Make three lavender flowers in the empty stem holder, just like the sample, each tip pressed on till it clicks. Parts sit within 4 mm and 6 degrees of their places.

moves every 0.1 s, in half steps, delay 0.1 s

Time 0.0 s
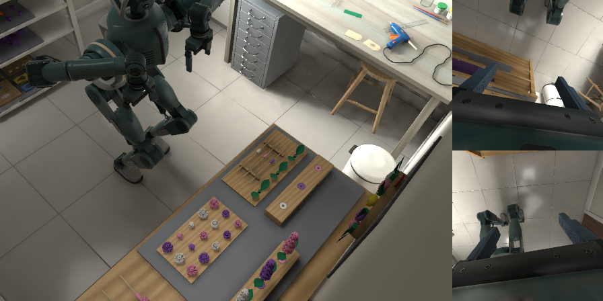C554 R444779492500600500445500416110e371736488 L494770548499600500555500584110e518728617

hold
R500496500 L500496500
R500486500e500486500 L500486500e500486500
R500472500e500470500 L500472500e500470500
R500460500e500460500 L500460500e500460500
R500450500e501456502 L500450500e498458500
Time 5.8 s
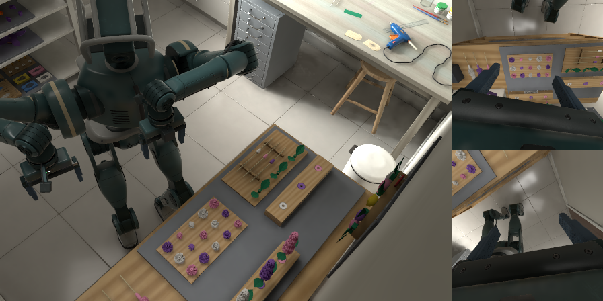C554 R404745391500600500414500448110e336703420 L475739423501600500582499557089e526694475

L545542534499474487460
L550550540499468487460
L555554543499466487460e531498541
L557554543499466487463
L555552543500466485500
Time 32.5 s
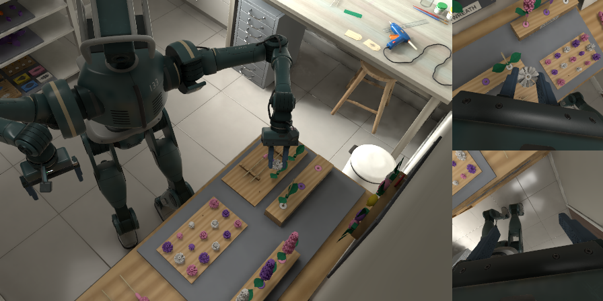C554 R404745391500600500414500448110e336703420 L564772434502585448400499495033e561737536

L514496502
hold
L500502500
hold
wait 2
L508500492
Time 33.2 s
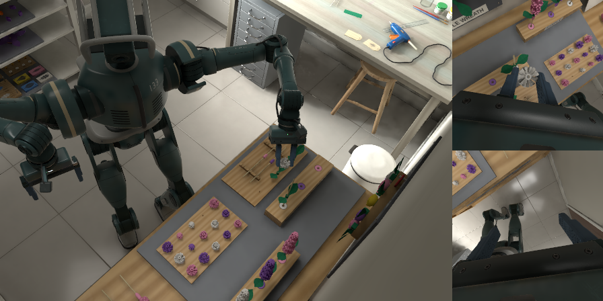C554 R404745391500600500414500448110e336703420 L567771434502585448400500495033e561737536

L517500482
L528502470
L537504462
L534508465
L523512475
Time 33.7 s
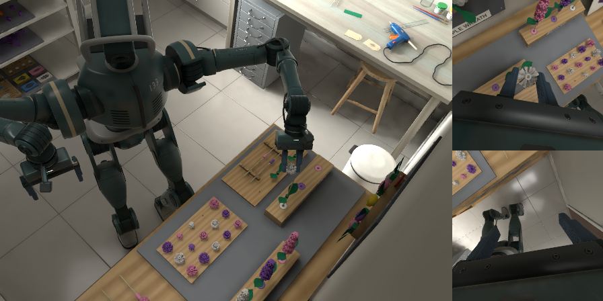C554 R404745391500600500414500448110e336703420 L574772427502585448400500495033e563736528

L513520489498500500500
L505528497
L500544500
L500560502e500510506
L501576502e501514504
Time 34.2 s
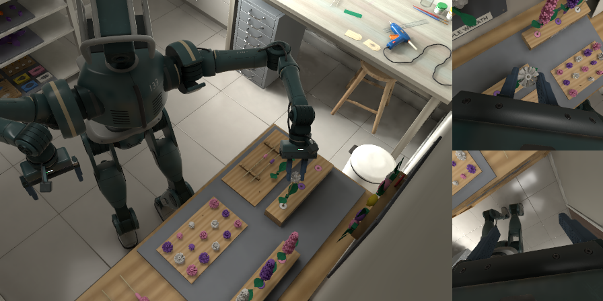C554 R404745391500600500414500448110e336703420 L576781425502585447400500495033e563738527

L501584502e501518502
L501582502e501516496
L501570502e501514494
L500548500
L498530500
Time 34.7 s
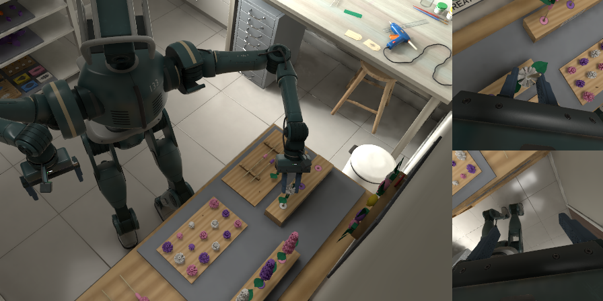C554 R404745391500600500414500448110e336703420 L576801426502585447400500495033e563742527

L500514500
L500504500500500500513
hold
hold
hold
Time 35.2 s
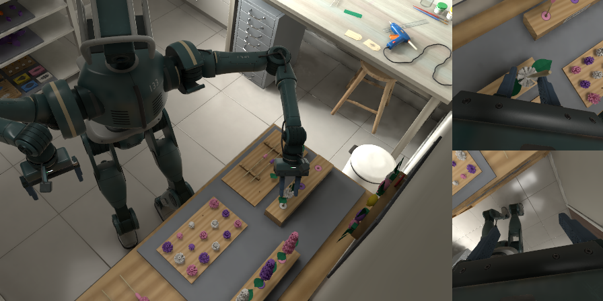C554 R404745391500600500414500448110e336703420 L576804426502585447400500495046e563743527

hold
hold
L500492506
L499480512
L498464522
L495454530
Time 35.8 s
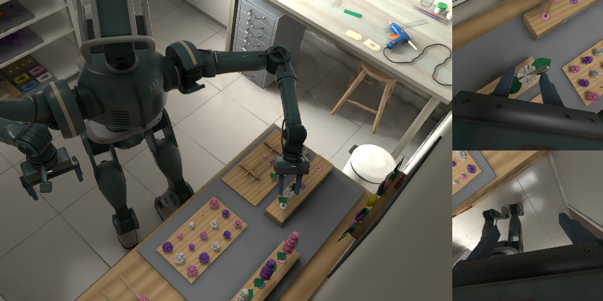C554 R404745391500600500414500448110e336703420 L576801427502585447400500495046e563742530

L482458529
L465472524
L439488520
L420498513
L408508495
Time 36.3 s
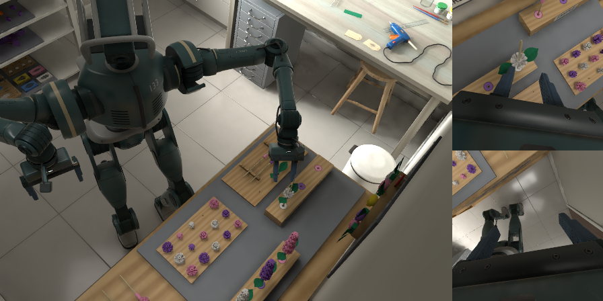C554 R404745391500600500414500448110e336703420 L565793434502585447400500495046e561742538

L406516474
L413524453
L421530438e514486415
L424530433
L424530433
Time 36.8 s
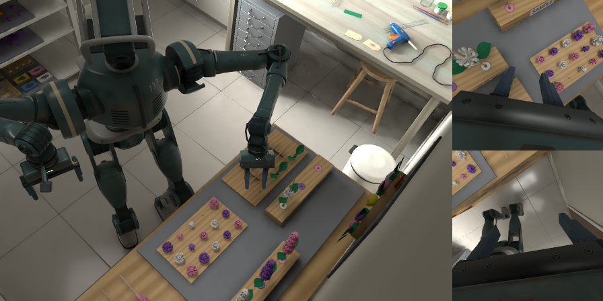C554 R404745391500600500414500448110e336702420 L542798424502585448400500495046e564740520

L424530433
L424528433e489504398
L426528434e481506398
L424530433e472512398
L424530435e468518405
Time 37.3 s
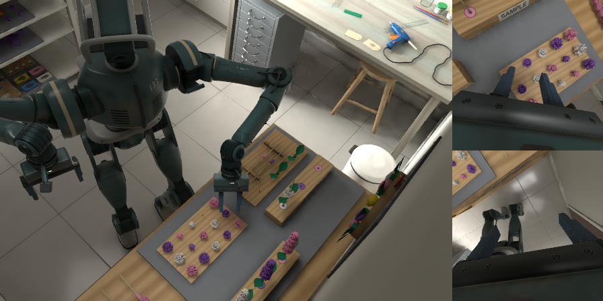C554 R404745391500600500414500448110e336703420 L521807406502585448400500495046e559742491

L424528435e463520410
L426528434e456518412
L426530436e447524416
L426528436e442524421
L427528438e440522429
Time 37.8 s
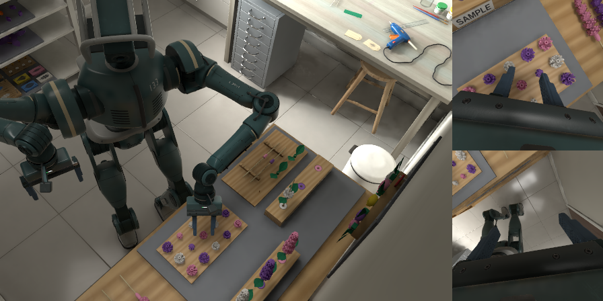C554 R404745391500600500414500448110e336702420 L501815388503586448400500495046e546748467

L437524447
L449518456
L465512468498500501500
L478510482
hold
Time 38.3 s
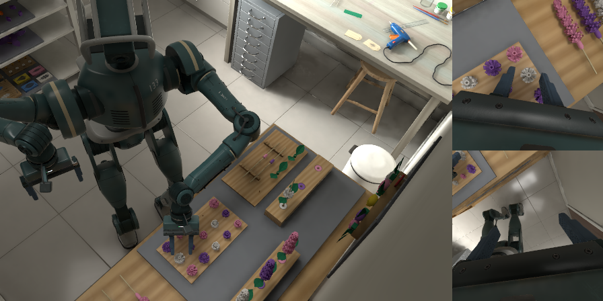C554 R404745391500600500414500448110e336703420 L487821376502585448400500495046e534753456

L499500498
hold
hold
L502510500
L502524500
L502540500
